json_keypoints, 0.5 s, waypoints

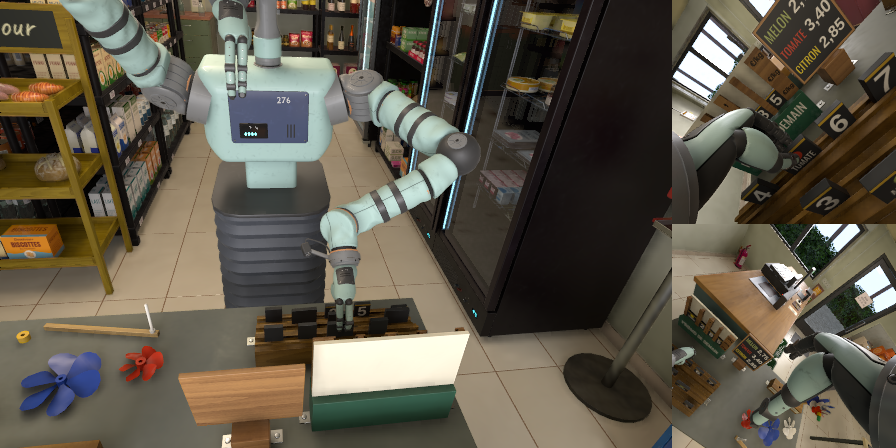R 403 -40 540, 0 0 -100, 100 0 0, 81, tips 13 -10 103, 18 89 104, 3 90 105. L 486 134 89, 20 0 -98, -98 -1 -20, 7, tips 13 -29 105, 18 -49 106, 3 -49 106. Base. Camera 1074 8 701, -83 14 -53, 14 99 5
{"right": {"points": [403.3, -40.0, 660.4, 353.1, -40.2, 540.3, 453.7, -40.1, 540.4], "thumb": [12.6, -10.3, 103.3], "index": [17.8, 89.0, 104.3], "middle": [3.4, 89.6, 105.3]}, "left": {"points": [462.0, 134.1, 206.8, 472.9, 134.1, 86.5, 499.7, 134.4, 92.1], "thumb": [12.9, -29.2, 105.0], "index": [17.8, -49.1, 105.6], "middle": [3.3, -49.2, 105.6]}, "base": [0.0, 0.0, 0.000]}

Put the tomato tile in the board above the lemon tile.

{"right": {"points": [403.4, -40.0, 660.3, 353.2, -40.2, 540.3, 453.8, -40.2, 540.3]}, "left": {"points": [466.7, 140.5, 262.3, 481.2, 140.6, 142.8, 500.8, 140.8, 146.8], "thumb": [14.0, -41.3, 101.1], "index": [16.9, -42.1, 102.3], "middle": [3.3, -45.9, 103.2]}, "base": [0.2, 0.0, 0.000]}
